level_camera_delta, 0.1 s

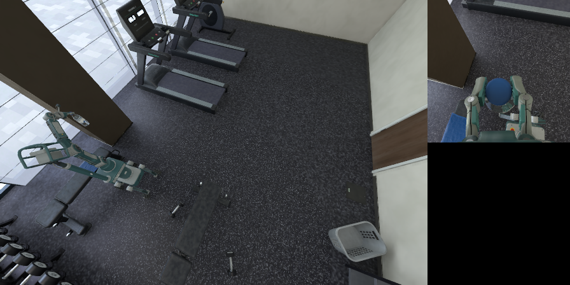R -1537 1190 969, 11 65 76, 99 -1 -13, 30. Base. Camera 2624, -1 89 45, 100 2 0

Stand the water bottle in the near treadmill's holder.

R500499500500500500491 B498436503
